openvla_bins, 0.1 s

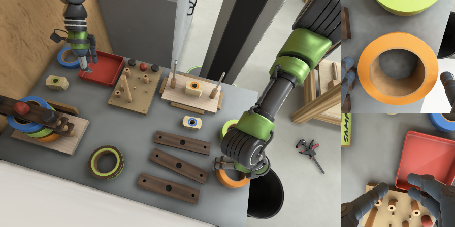R -290 -177 690, -9 43 90, -4 -90 43, 27, tips 0 -23 146, 12 21 147, -12 21 147. L 221 190 646, -7 42 91, 97 24 -4, 126, tips 0 72 146, 12 -71 147, -12 -71 147. Base. Camera 1521, 6 -42 -91

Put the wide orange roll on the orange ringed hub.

128 128 128 128 128 128 54 128 128 128 128 128 128 128 128 128 128 128 128 128 128 128 255 128 128 128 128 128 128 128 128 128 128 128 128
